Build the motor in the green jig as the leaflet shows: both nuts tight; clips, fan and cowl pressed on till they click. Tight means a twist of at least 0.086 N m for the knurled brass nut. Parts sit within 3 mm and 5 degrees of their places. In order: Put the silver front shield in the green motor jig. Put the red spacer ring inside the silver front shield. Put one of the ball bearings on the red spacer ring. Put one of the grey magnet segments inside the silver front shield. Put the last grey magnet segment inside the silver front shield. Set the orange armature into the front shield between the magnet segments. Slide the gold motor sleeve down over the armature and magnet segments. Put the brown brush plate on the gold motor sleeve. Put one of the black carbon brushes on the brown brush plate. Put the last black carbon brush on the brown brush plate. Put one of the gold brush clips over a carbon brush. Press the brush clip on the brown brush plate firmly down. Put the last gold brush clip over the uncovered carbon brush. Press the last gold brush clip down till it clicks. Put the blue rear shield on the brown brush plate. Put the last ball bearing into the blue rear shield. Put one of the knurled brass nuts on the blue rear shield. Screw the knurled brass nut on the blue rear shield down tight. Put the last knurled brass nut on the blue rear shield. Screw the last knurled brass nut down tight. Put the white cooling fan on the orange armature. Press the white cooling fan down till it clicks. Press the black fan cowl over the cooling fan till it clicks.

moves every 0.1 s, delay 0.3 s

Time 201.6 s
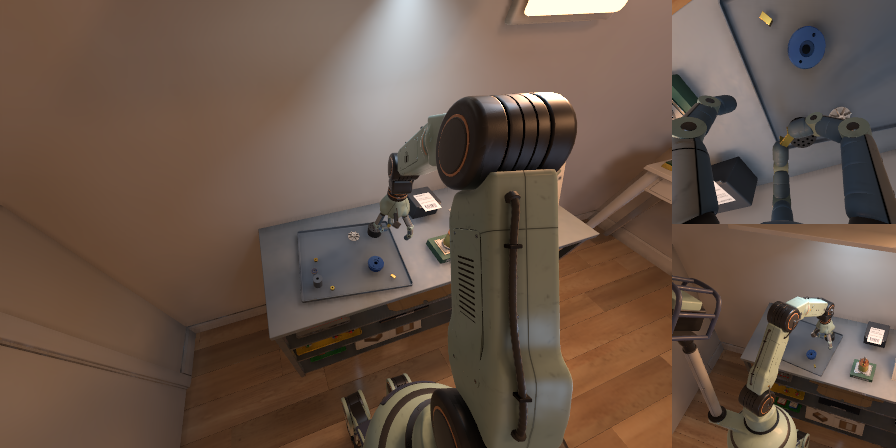C548 R548649381501600499421502562049t500434645i515505631m485504631e546534313

R552499501499515499500
R552500501499515499500
R550500501499514499500
R551500501499514499500
R550501502499515499500
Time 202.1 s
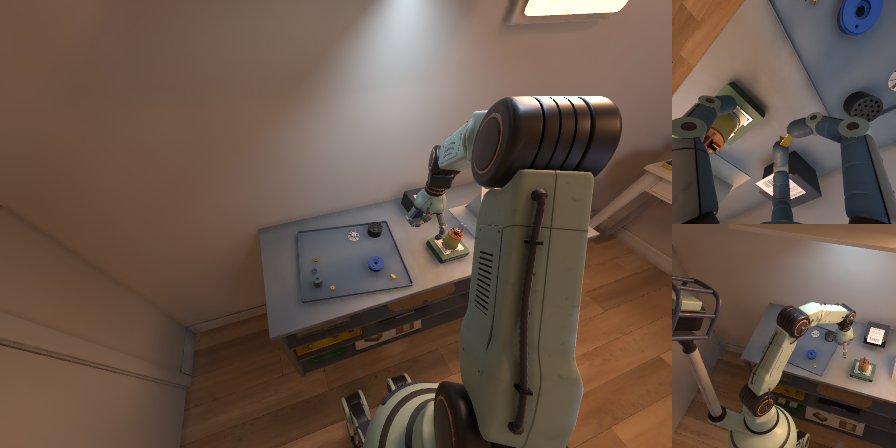C548 R576646382501600497441504581049t500434645i515505631m485504631e557535313

R544504501499513499500
R536508501499511499500
R520512500500506499500
R507514500
R500509500
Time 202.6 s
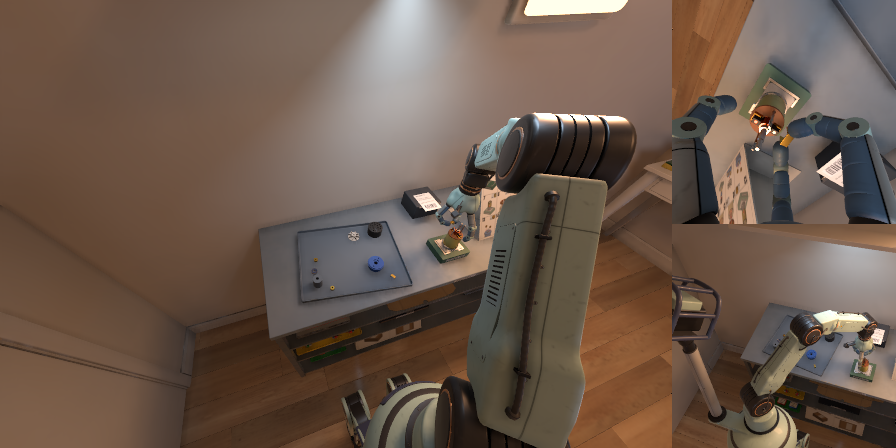C548 R601648383501600494464506593049t500434645i515505631m485504631e570541317

hold
R499500500
hold
hold
R500501499502501500500
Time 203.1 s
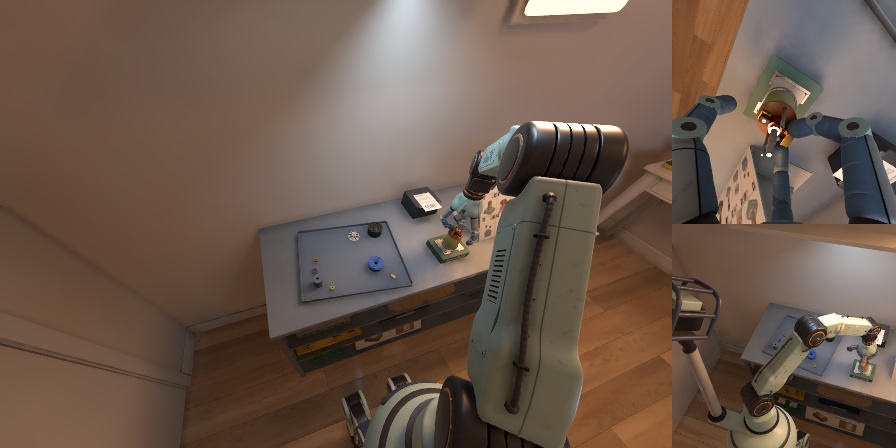C548 R605652383501600494467506594049t500434645i515505631m485504631e573544319

R500502498503501500500
R501502498
R500503499
R500503501
R500503501
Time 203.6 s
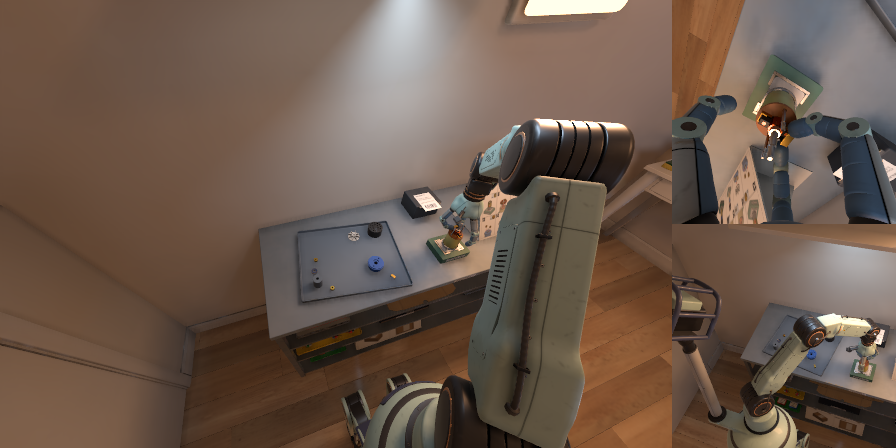C548 R605653383501600497468504595049t500434645i515505631m485504631e573543318

R500502500
R500502500
R500502500
R500502500
hold
